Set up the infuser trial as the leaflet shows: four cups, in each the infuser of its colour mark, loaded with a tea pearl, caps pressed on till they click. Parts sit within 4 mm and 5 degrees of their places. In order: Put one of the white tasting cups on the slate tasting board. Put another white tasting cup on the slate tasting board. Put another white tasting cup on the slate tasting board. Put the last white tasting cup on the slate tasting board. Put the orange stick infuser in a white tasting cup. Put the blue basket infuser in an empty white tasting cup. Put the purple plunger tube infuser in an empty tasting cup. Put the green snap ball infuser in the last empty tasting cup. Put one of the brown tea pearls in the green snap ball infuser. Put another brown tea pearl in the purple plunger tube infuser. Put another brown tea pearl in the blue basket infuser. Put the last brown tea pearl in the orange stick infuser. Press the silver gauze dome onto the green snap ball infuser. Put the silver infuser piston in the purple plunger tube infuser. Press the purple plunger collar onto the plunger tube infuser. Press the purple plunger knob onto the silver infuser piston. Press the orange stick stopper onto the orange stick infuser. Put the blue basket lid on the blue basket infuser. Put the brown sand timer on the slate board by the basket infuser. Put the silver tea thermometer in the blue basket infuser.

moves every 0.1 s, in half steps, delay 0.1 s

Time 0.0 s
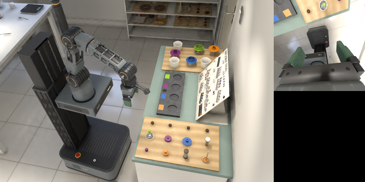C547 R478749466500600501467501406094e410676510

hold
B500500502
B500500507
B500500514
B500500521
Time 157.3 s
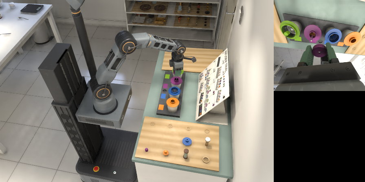C547 R548773538500600499512499401039e476689512

R505506518
R500502504
hold
hold
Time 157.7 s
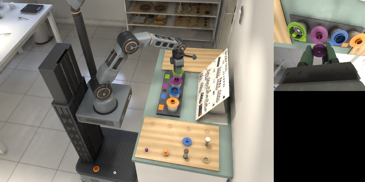C547 R549774545500600500512500401039e478691514

hold
R500520500
R502540501
R502548501
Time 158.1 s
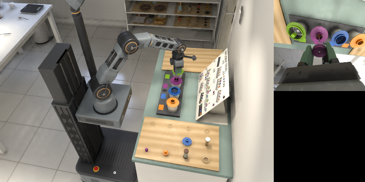C547 R549777545500600500512500401039e479691515

R500546500
R500544500
R502544501
R500544500
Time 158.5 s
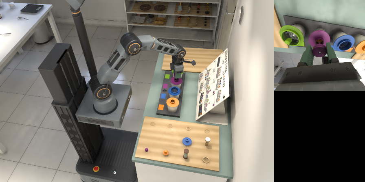C547 R550787545500600500512500401039e482695516

R500544500
R500538500
R500532500
R500518500
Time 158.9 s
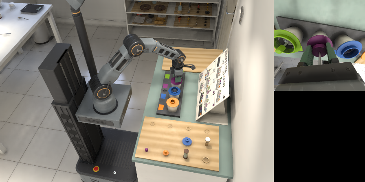C547 R550795545500600500512500401039e485698518

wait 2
R500504500500500500514
R500502500500500500509
hold
R500496500
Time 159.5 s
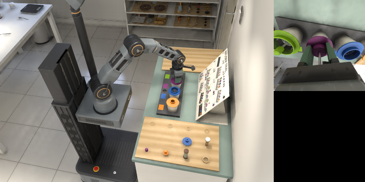C547 R550796545500600500512500401039e486699518

R500470500
R500440500500500500481
R496418494
R490414482
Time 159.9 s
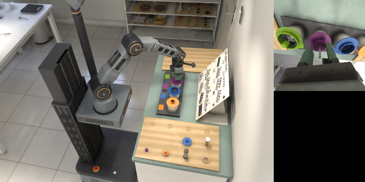C547 R550790545500600500512500401040e483696517

R478438452500502500500
R466470425500504500500
R458498413500506500500
R457514410500506500500
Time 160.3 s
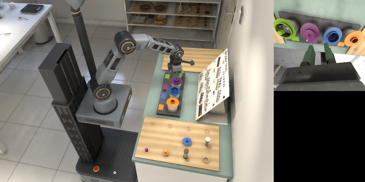C547 R544777533500600500510500401029e475688510

R457520410497506501500
R458520408497508501500
R458520408500510500500
R456520408500510500500
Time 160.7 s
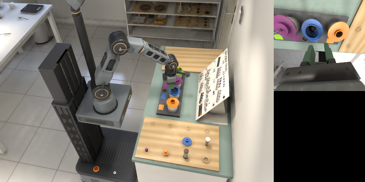C547 R534781513500600500504500400029e468682502

R457520410500508500500
R457522410499508502500
R457522410497510501500
R457520410498510499500
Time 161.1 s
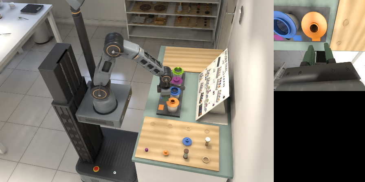C547 R525786493500600500497500400029e463679495

R457520410500508500500
R458520408499508502500
R458520408497510501500
R455522409498510499500
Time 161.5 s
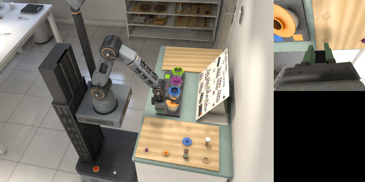C547 R515790473500600500491500400029e460679489

R456522408500508500500
R458520408499508502500
R458520408497508501500
R458522408497508501500
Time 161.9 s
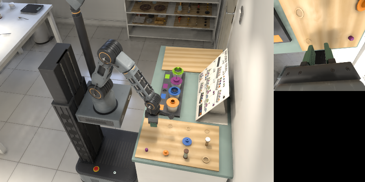C547 R507794456500600501485501401029e459679481

R458522408500508500500
R458522408500508500500
R461526416
R467532428497502501500
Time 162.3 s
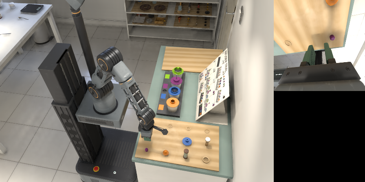C547 R496800434501600501478501402029e459682471

R479540449
R489542471
R497526488
R499508497
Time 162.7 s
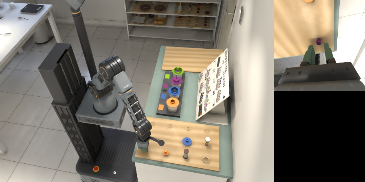C547 R492807425500600500478500403029e462687461

hold
hold
hold
R512508499
R519516498
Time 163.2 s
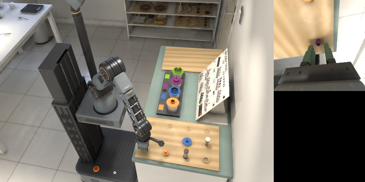C547 R492808425500600500478500403029e462688460

R514520498
R504520500
R500522500
R500520500
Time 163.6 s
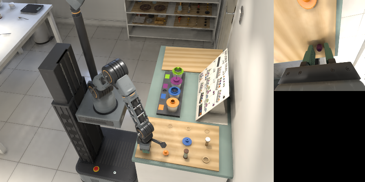C547 R495812424500600500478500402029e465691458

R500512500
hold
hold
R500500500500500500480
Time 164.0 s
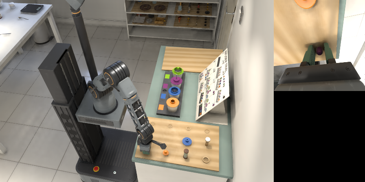C547 R495815425500600500478500403029e467692457

hold
hold
hold
hold
hold
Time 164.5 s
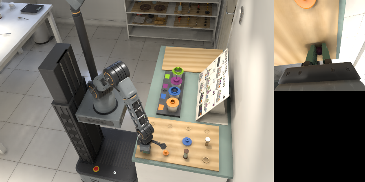C547 R495815425500600500478500403017e467692457

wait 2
R505476509
R512454523
R522450549
R531458571502498501500
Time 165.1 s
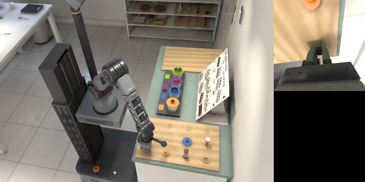C547 R496811426500600499478499403017e465689460

R539466584502496501500
R541470589500494500500
R542472592501494498500
R542474592503494499500
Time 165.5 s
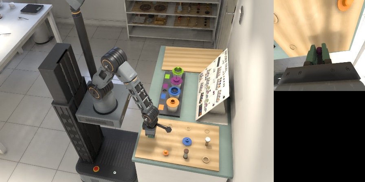C547 R503803442500600499480499402017e464683473

R540474591502494501500
R542472592500492500500
R541472593501492498500
R542474592503494499500
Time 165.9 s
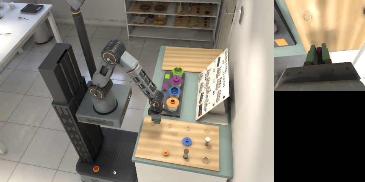C547 R513796464500600499485499401017e463680483

R542474592502494501500
R542474592502494501500
R544472592503492499500
R545472591501492498500
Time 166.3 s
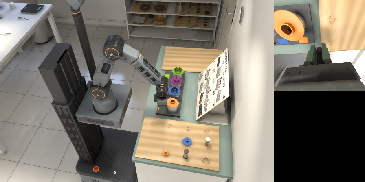C547 R521790484500600499490499400017e463680491

R542474592500494500500
R542474592502494501500
R542474592503494499500
R542474592503492499500
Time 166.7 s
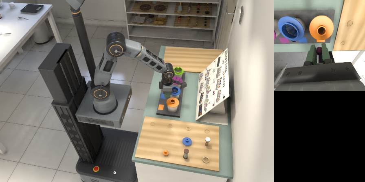C547 R531784504500600499495499400017e466681498

R542474592500492500500
R542474592500494500500
R541474589500496500500
R540476586502496501500
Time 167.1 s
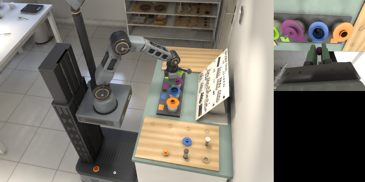C547 R540778524500600499501499400017e470684505

R536482580503496499500
R532494570
R522510549
R514524528
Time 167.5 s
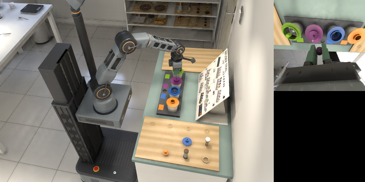C547 R547774540500600500503500400017e476689513

R506520511
R501506503
hold
hold
